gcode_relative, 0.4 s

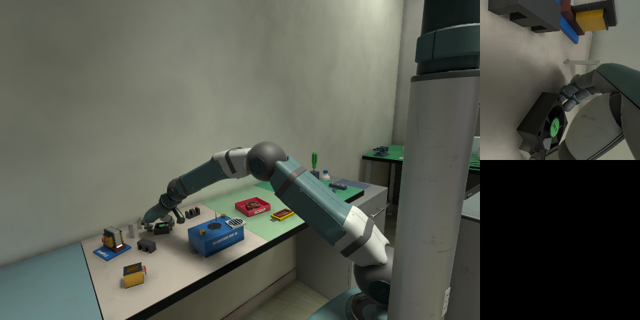R 748 295 23, 53 -30 -79, 41 91 -7, 68, tips 15 5 124, 24 88 125, 7 88 125. Camera -162 460 469, 84 -50 -22, -52 -85 -5

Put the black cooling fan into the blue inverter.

G91 G1 X-2.4 Y-0.3 Z-0.2 A-0.3 B-1.6 C1.0 S57.3
M100 (thumb) -0.1 5.4 0.0
M100 (index) 0.0 -6.2 0.0
M100 (middle) 0.0 -5.4 0.0
